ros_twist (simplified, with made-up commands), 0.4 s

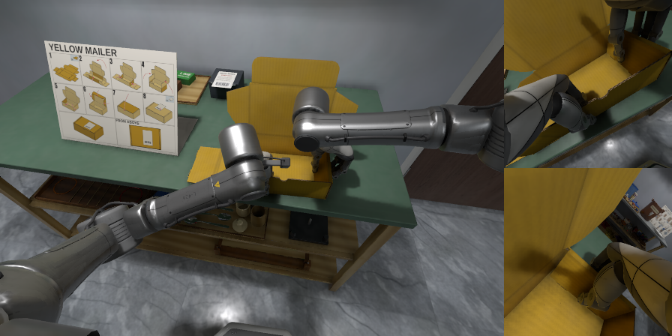R 603 -150 28, -5 11 -99, 11 -99 -12, 21, tips 14 21 134, 24 59 135, 7 58 135, -11 56 131. L 523 16 18, -20 -16 -97, -98 7 20, 0, tips 17 -40 134, 25 -53 135, 7 -53 132, -11 -53 130. Base. Camera 129 9 562, 64 8 -76, 12 -99 0

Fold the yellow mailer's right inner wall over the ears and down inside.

right_twist: {linear: {x: 0.002, y: -0.010, z: 0.001}, angular: {x: 0.16, y: 0.02, z: -0.09}}
right_gripper: {position: 0.005}
right_thumb: {thumb_x: -0.002, thumb_y: 0.015, thumb_z: -0.005}
right_index: {index_x: 0.000, index_y: -0.003, index_z: -0.002}
right_middle: {middle_x: 0.000, middle_y: -0.003, middle_z: -0.001}
right_ring: {ring_x: 0.000, ring_y: 0.000, ring_z: 0.000}
left_twist: {linear: {x: 0.000, y: 0.000, z: 0.000}, angular: {x: 0.00, y: 0.00, z: 0.00}}
left_gripper: {position: 0.000}
left_thumb: {thumb_x: 0.000, thumb_y: 0.000, thumb_z: 0.002}
left_index: {index_x: 0.000, index_y: 0.000, index_z: 0.000}
left_middle: {middle_x: 0.000, middle_y: 0.000, middle_z: 0.000}
left_ring: {ring_x: 0.000, ring_y: 0.000, ring_z: 0.000}
cmd_vel: {linear: {x: 0.000, y: 0.000}, angular: {z: 0.000}}
